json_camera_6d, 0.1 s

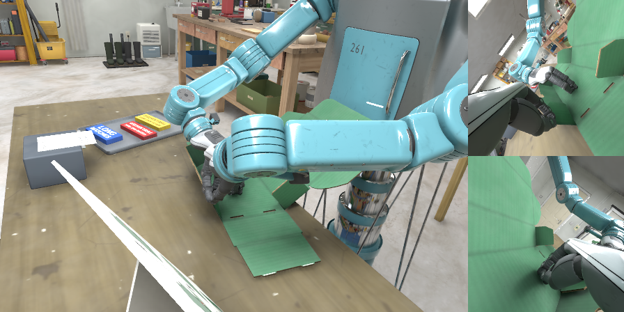R 2 72 708, 21 95 23, 65 4 -76, 0, tips 15 49 121, 21 52 126, 4 43 120. L -39 70 598, -28 76 59, 28 65 -71, 0, tips 17 -39 124, 22 -49 125, 6 -35 115. Base. Camera 404, 6 -89 -46
{"right": {"position": [0.002, 0.072, 0.708], "rotation": [0.730, -0.310, 0.610, 0.651, 0.041, -0.758], "gripper": 0.000, "thumb": [0.015, 0.049, 0.121], "index": [0.021, 0.052, 0.126], "middle": [0.004, 0.043, 0.120]}, "left": {"position": [-0.039, 0.070, 0.598], "rotation": [0.919, 0.029, 0.393, 0.281, 0.650, -0.706], "gripper": 0.000, "thumb": [0.017, -0.039, 0.124], "index": [0.022, -0.049, 0.125], "middle": [0.006, -0.035, 0.115]}, "base": [0.000, 0.000, 0.000]}

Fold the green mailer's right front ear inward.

{"right": {"position": [0.001, 0.081, 0.715], "rotation": [0.730, -0.319, 0.604, 0.649, 0.049, -0.759], "gripper": 0.000, "thumb": [0.016, 0.056, 0.116], "index": [0.021, 0.040, 0.121], "middle": [0.004, 0.045, 0.123]}, "left": {"position": [-0.032, 0.078, 0.608], "rotation": [0.915, -0.015, 0.402, 0.311, 0.661, -0.683], "gripper": 0.000, "thumb": [0.016, -0.049, 0.122], "index": [0.021, -0.045, 0.124], "middle": [0.004, -0.048, 0.124]}, "base": [0.000, 0.000, 0.000]}
